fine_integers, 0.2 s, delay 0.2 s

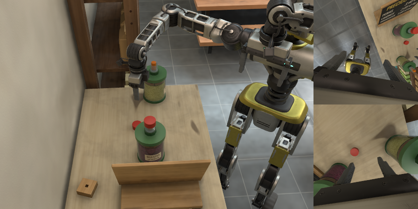R 337 -499 168, -1 1 -100, -94 -33 0, 68. L 341 -22 475, 0 0 -100, 0 -100 0, 110. Base. Camera 1115 122 1053, -59 -40 -70, -56 83 -1
33733,-49879,16784,-25566,18147,256,6805,34146,-2158,47474,31407,18,13,11000,0,0,0

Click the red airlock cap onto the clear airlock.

38670,-48246,7657,-25617,18183,0,6805,34155,-2170,47460,31407,20,-2,11000,22,-2,1
